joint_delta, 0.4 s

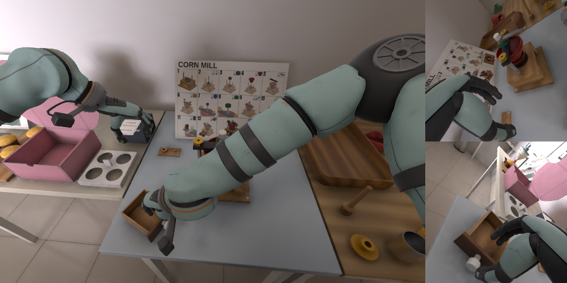R joints 123 24 -107 113 -138 40 -108, 375 130 69, 0 0 -100, 50 87 0, 47, tips 13 10 104, 20 69 106, 5 69 105. L joints 74 73 -43 104 125 -82 10, 521 201 201, 0 0 -100, -49 87 0, 43, tips 12 -11 104, 20 -67 105, 5 -67 105. Torso joints 197. Base. Camera 179 3 502, 73 1 -68, 1 -100 0

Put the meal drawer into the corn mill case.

R494500498500491502503500t500500500i500499500m500499500 L500499500500499500500501t500501500i500500500m500500500 B500500500
